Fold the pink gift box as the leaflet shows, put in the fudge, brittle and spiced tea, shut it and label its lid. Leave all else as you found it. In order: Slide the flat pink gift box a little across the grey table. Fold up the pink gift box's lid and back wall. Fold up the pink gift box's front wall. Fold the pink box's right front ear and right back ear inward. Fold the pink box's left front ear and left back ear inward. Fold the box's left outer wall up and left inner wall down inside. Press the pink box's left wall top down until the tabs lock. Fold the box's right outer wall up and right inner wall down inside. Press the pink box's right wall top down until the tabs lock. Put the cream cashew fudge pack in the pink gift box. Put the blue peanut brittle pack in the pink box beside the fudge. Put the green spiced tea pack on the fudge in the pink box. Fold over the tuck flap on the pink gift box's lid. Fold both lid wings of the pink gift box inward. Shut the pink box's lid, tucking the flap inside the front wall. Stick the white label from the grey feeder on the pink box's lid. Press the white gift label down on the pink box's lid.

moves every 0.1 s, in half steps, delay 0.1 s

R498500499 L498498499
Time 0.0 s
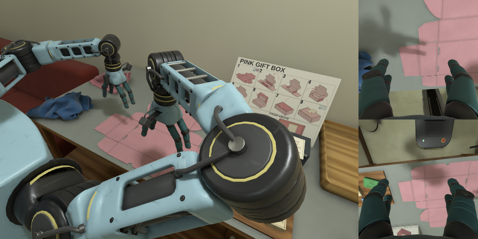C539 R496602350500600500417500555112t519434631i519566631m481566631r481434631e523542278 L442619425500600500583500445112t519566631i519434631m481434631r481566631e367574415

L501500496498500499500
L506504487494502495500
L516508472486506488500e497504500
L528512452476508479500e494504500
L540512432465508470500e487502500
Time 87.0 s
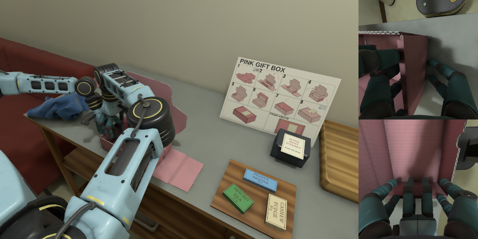C539 R447630393499600501452500412081t519451631i519549631m481549631r481453632e491570330 L441645396539589479421545542040t519531632i519475631m481474631r481531632e347587387

R549448471m500499500r500499499e546468477 L498486499t500490498i500509498m500510498r500488497
R576450457r500498499e570470465 L500484497t500486497i500513497m500514497r500483496
R580460456e571476460 L501474496503500505500t500498500i500496501m500497501r500499500
R556476472 L503450497508500515500e518464507
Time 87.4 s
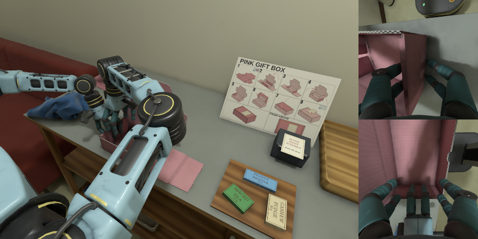C539 R456621388500600501452501412081t519451631i519549631m481548631r481453631e502565324 L441643397538590479421544543021t519521630i519484629m481484629r481520629e347585387

R525492487r500499500 L504424495513500522500t500505501
L502406494515500529500
L502412491515500529500
L502442494510500519500
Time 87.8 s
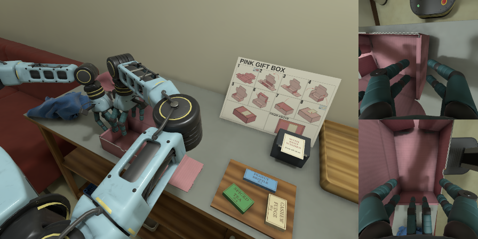C539 R461619386500600500452500412081t519451631i519549631m481548631r481452631e504564322 L441630396526596486416529546035t519526631i519475631m481475631r481526631e353576389

L502476494505500510500m500499500
hold
hold
hold
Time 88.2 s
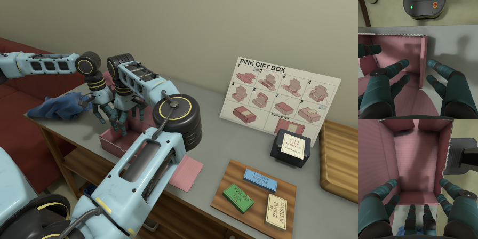C539 R461620386500600500452500412081t519451631i519549631m481548631r481452631e504564322 L441625396520597490414522547036t519526631i519474631m481474631r481526631e355574389

hold
R549500468505500510500t500504500i500496500m500497500r500503500 L511498491517520514500
R596500440508502518500t500512500i500487500m500489500r500512500e610508415 L520498486532540525500
R633504422508502515500t500512500m500489500 L530496481533558526500
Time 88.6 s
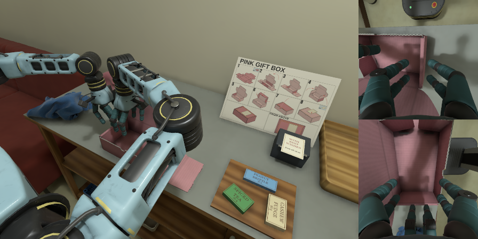C539 R465620384497600502452500412077t519454631i519547631m481547631r481453631e513565316 L441625396515599494417516553036t519526631i519474631m481474631r481526631e360572389

R644506418t500512500i500488500m500489500r500512500 L531496479523568520500e558482500
R637514423498500499500t500505500i500495500m500490500r500505500 L526498482511576512500e544488498
R632520429495500493500t500505500i500495500m500495500r500505500 L522500487503580505500
R628534433i500495500m500495500r500505500 L523498488499580504500
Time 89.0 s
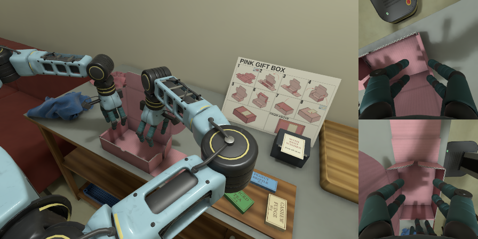C539 R490621369492600505451501413053t519466631i519535631m481534631r481465631e529568296 L447624393504600503447499585036t519526631i519474631m481474631r481526631e369569389

R627546435495500493500t500506499i500491499m500493499r500509499e538520419 L525498487499580504500
R623552437494500492500t500502500i500497500m500498500r500503500 L527498484500580506500
R619552438493500489500 L527500484499580504500t500506500i500494500m500494500r500506500
R613550442493500489500r500498500 L527506487499578504500t500509500i500491500m500491500r500509500
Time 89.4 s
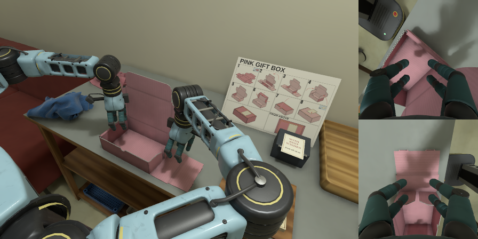C539 R513629358496600502451500413042t519471631i519529631m481529631r481471631e535572281 L452624390502600501496499600036t519526631i519474631m481474631r481526631e375570389

R606550446493500489500t500499500 L528516489500576503500e536506494
R579556460495500490500i500501500 L529542493500564503500
R548560475 L530568496500550500500
R519544487 L520590498500530500500
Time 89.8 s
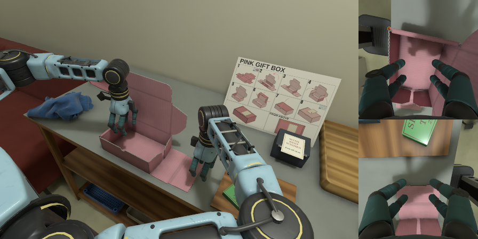C539 R531639349501600499451500413044t519469631i519530631m481530631r481469631e537576273 L457629388499600500540500592052t519535631i519466631m481466631r481534631e382573388

R507520495 L508592499r500501500
R500504497 L498564499
R497500497498500499500
hold
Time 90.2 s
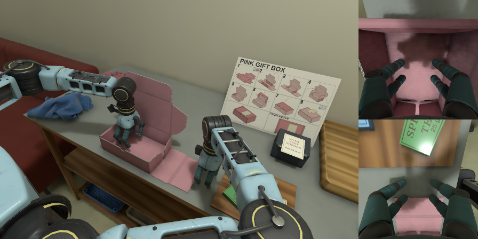C539 R533644348502600499451500413045t519469631i519530631m481530631r481469631e537577273 L460643388499600500549501587053t519535631i519466631m481465631r481535631e384580387

R497498500 L497500500501500498500
hold
L497502500
L498516496
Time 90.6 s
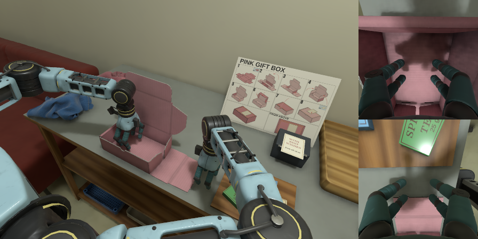C539 R532644348502600498451499413045t519469631i519530631m481530631r481469631e537577273 L460644388500600501549500587053t519535631i519466631m481465631r481535631e383580388

R498500499 L500530494
R497512497501500498500 L500536494498500499500
R497524497 L498532499
R497528497
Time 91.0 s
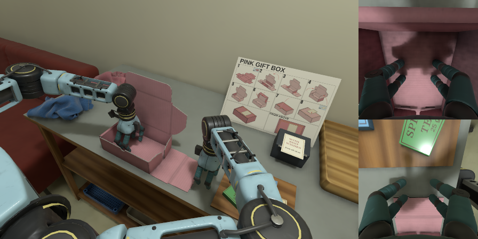C539 R532645348503600498451500413045t519469631i519530631m481530631r481469631e537578273 L460648388500600500549500587053t519535631i519465631m481465631r481535631e384582387

R497524500 L497516500
R499516502
R496506502e499496504
R490502505 Li500499500
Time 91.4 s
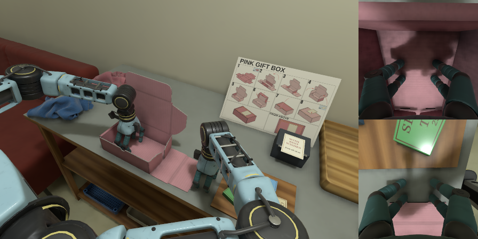C539 R532649347503600499451500413045t519469631i519530631m481531631r481469631e537578274 L460648388500600500549500587053t519535631i519465631m481465631r481535631e384582387

R485502508 Li500499501
R481502510
R480500512
R485500508 Lt500501500
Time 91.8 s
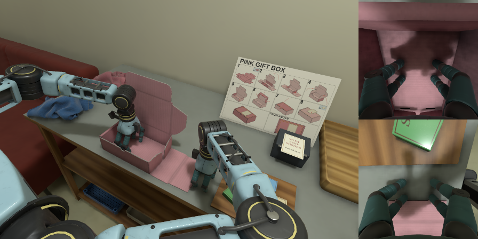C539 R530649349503600498451500413045t519469631i519530631m481530631r481469631e537578276 L460648388500600500549500587053t519535631i519465631m481465631r481535631e384582387

R490498505
R490486505 Lr500501501
R489470507m500501500 Lt500501501
R481452510 Li500499501m500500501r500502501
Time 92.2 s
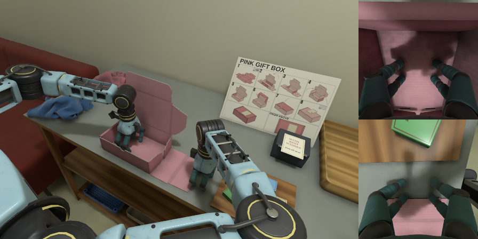C539 R530648349503600498451500413045t519469631i519530631m481530631r481469631e537577276 L460648388500600500549500587053t519534631i519465631m481465631r481534631e384582387

R473442513 Lt500502501
R461440521
R450446528 Li500499501
R439458535r500500501e489480541 Li500499501
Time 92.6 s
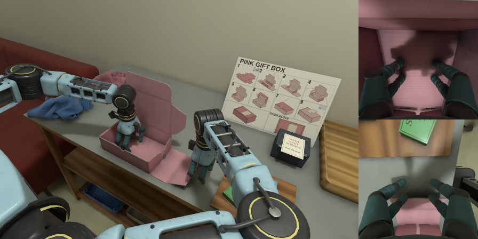C539 R526637351504600499451501413045t519469631i519530631m481531631r481470631e536574278 L460648388500600500549500587055t519536631i519465631m481465631r481536631e384582387

R439472532e488482542
R475494513
R522514487
R556524469 Lt499499500r500499500
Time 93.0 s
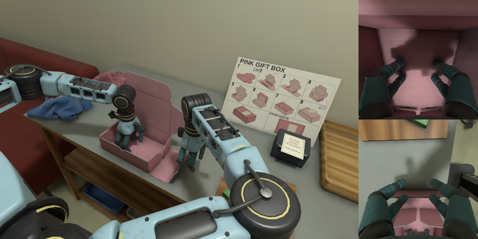C539 R519632355504600499452501413045t519469631i519530631m481531631r481470631e535572280 L460648388500600500549500587056t519536632i519465631m481465631r481536632e384582387

R565526464r500498501
R553538472r500499500
R534552482500500500500 Lt500499499
R508550494503500508500
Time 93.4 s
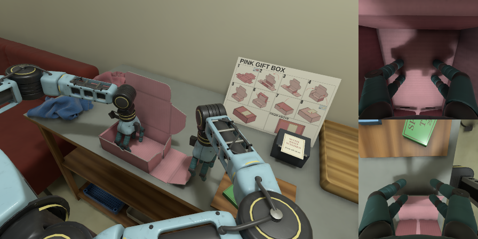C539 R530638349503600499452500413045t519469631i519530631m481531631r481469632e537576274 L460648388500600500549500587056t518536631i519464631m481464631r481536631e384582387

R488532505508500518500 Li500501500
R471508515513500522500
R462490520512500520500e500496497
R456476523510500516500
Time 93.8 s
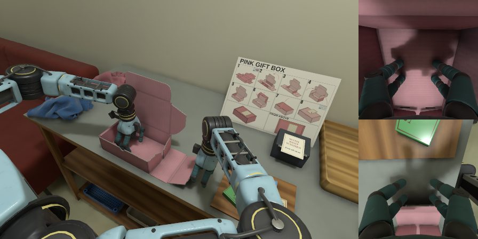C539 R527643350493600504451500413045t519469631i519530631m481531631r481469631e537578272 L460648388500600500549500587054t518535630i519464631m481465631r481536631e384582387

R452468525507500514500t500505500i500495500m500495500r500505500
R448456527 Lt500500501r500499500
R445446527502500504500t500505500m500495500r500505500 Lr500498500
R441440526t500501500i500499500m500498500r500502500 Lm500501500
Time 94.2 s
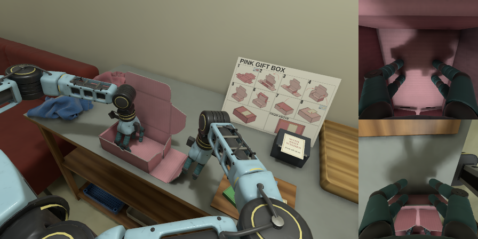C539 R519636355485599508451500413037t519473631i519527631m481528631r481472631e537575275 L460648388500600499549500587054t518535631i519464631m481465631r481536631e384582387

R442444524t500505499i500492498m500492498r500508498 Li500502501
R459462517t500510498i500484496m500484496r500516496 Lt500501500
R485484505t500514496i500480494m500480494r500522493
R526508488t500498501i500504501m500503501r500498501
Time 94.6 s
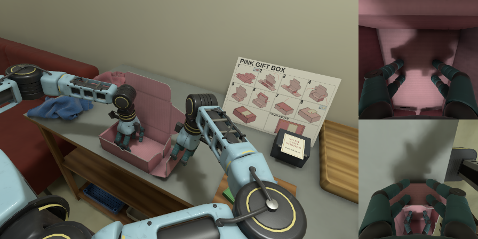C539 R510628358485599508451500413020t519481630i519517629m481518629r481481629e536573279 L460648388500600500549500587054t518535631i519464631m481465631r481536631e384582387

R562520471t500493502m500511503r500490503 Li500502500r500498500
R586514458m500515505r500484505e509506447
R589502455i500506502m500511503r500488503 Le500500500
R561494468m500505501r500496501 Lr500497500
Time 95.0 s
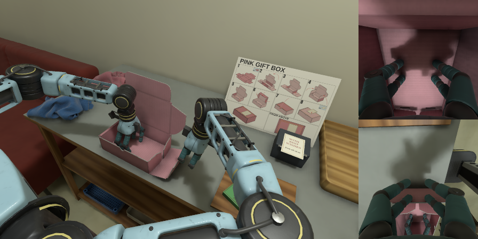C539 R522630353485598509451500413029t519477631i519523630m481525631r481476632e537574271 L460648388500600500549500587054t518535631i519464631m481465631r481536631e384582387

R529496485m500500499r500501499 Lt500501501i500503501
Rm500497499r500503499
hold
hold
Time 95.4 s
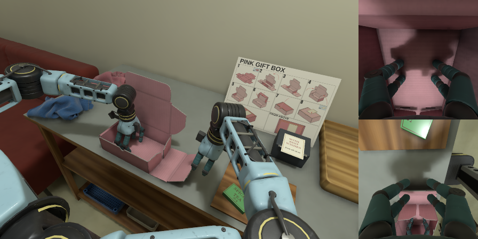C539 R527629350485598509451500413031t519476631i519524631m481526631r481475631e537574269 L460648388500600500549500587054t518535631i519465631m481465631r481535631e384581387

hold
Rm500499500
R496500505
hold
Lr500499500
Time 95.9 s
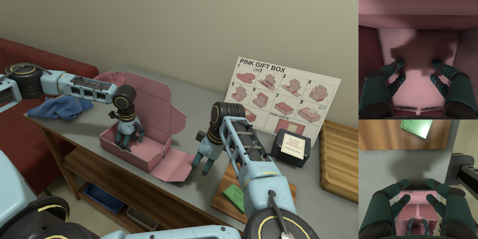C539 R527629350485598508451500413031t519476631i519524631m481525631r481475631e537574269 L460648388500600500549500587054t518535631i519465631m481465631r481534631e384581387

hold
Li500503500
Lt501501500r500500501
R499500502499504502500t500505500i500495500m500495500r500506500
R499502502492528512500
R500504503486556522500t500505500i500495500m500495500r500506500
R502506504482574530500t500505500i500495500m500495500r500506500
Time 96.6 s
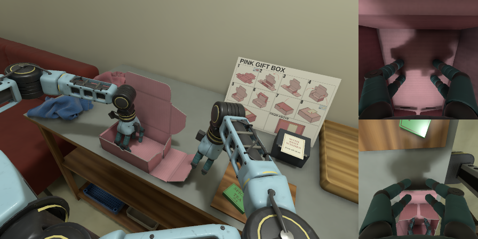C539 R527630350482598508443496418024t519481631i519520631m481521631r481480631e537575270 L460648388500600500549500587055t519535631i519465631m481465631r481534631e384581387

R503506503481578531500t500505500i500495500m500495500r500506500 Lr500501500
R502508501480578533500t500505500i500495500m500495500r500506500
R502508501480578533500t500505500i500495500m500495500r500506500e501506493 Lt499500500
R501514498480580533500t500505500i500495500m500495500r500506500e502506486
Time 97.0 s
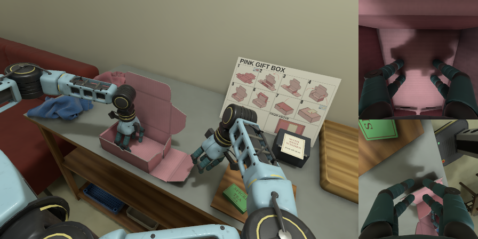C539 R527631350466594509414473456012t519486631i519515631m481515631r481486631e537577270 L460648388500600500549500587055t519535631i519465631m481465631r481534631e384581387

R502522494478580531500t500505500i500495500m500495500r500506500e501508477
R502532491478580531500t500505500i500495500m500495500r500506500e502516470 Lm500500501
R501538490481578531500t500505500i500495500m500495500r500506500e500518466
R497542492482572530500t500504500i500495500m500495500e500516466 Li500503501r500502501
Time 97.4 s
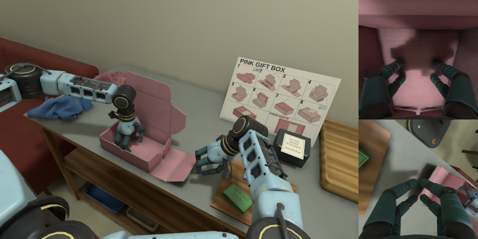C539 R527635350454587518412452507001t519492631i519509631m481510631r481493631e538579265 L460648388500600500549500587055t519535631i519465631m481465631r481534631e384581387

R486540498485560524500t500501500i500498499m500498499r500502499
R466538513490538515500t500507497i500489495m500489495r500512495
R445536527496518507500t500509495i500486493m500486493r500514492 Lr500502500
R433532535t500510495i500485493m500485493r500515492
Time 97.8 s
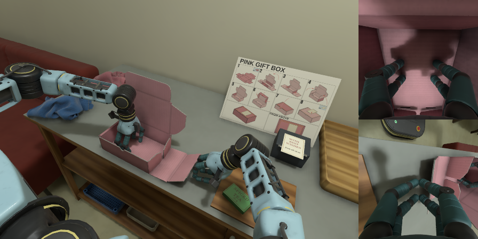C539 R524642350450582527428443539000t519495631i519507631m481507631r481496631e537581263 L460648388500600500549500587054t518536631i519465631m481465631r481534631e384581387

R429528537t500503499i500495499m500494498r500505498
R436518535t500502499i500496498m500495498r500504498 Lr500502500
R441506531i500496498e500494531 Li500503500m500499500r500503500
R447494528m500495498
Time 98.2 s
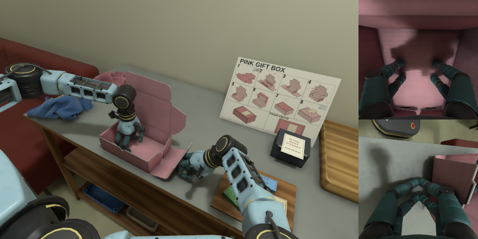C539 R512647357450582528429443540000t519494631i519507631m481508631r481495631e537582268 L460648388500600500549501587054t518535631i519465631m481465631r481534631e384581387

R447484528 Lt500499501
R444478528i500498499m500498499r500506497 L498516499
R441476531t500504499 Lt500499501r500501501
R441474531i500500499m500500499r500507497 Li500501500
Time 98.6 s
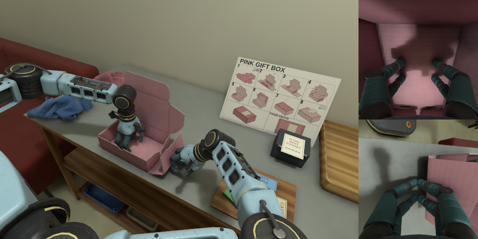C539 R505642361449581529429442539000t519492631i519504629m481504629r481492632e537580272 L460648388499600500549500587052t519535631i519467631m481465631r481537631e384581387

R447476528t500503498i500500499 Lt500499500i500500501r500498500
R470478516i500498499m500499499r500506497 Li500499501
R486488507
R496496502 Lr500498500
